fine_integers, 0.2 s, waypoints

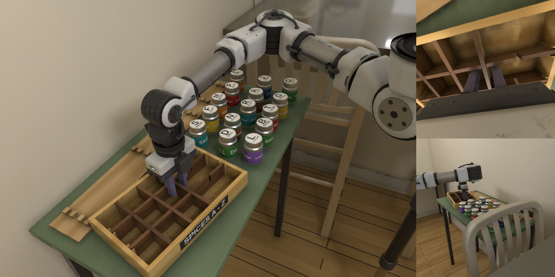R 653 197 37, 0 0 -100, -15 -99 0, 27. Base. Camera 297 578 585, 44 -65 -62, -86 -51 -7
65313,19682,3718,31290,-2347,-37,2689,0,0,0

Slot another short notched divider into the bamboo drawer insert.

65315,19681,3724,31292,-2350,-31,3213,-4,2,-1
